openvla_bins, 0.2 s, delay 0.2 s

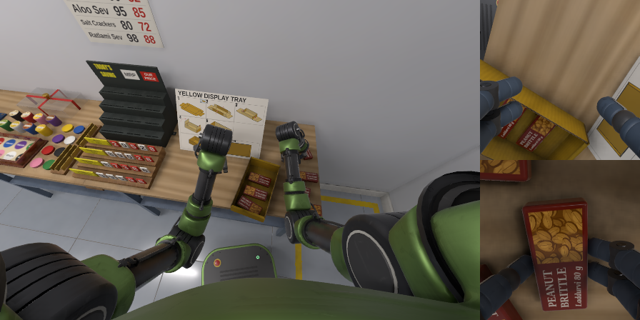R 258 -7 887, 0 44 90, -100 -2 1, 42, tips 0 -30 146, 12 30 147, -12 30 147. L -75 5 705, 0 53 85, -17 -84 52, 64, tips 0 41 145, 12 -40 147, -12 -40 146. Base. Camera 769, 0 -53 -85

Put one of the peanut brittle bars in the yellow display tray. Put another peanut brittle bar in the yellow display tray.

128 121 116 128 128 128 51 128 130 127 128 126 128 128 126 127 128 128 128 128 128 128 131 128 128 128 128 128 128 128 128 128 128 128 128
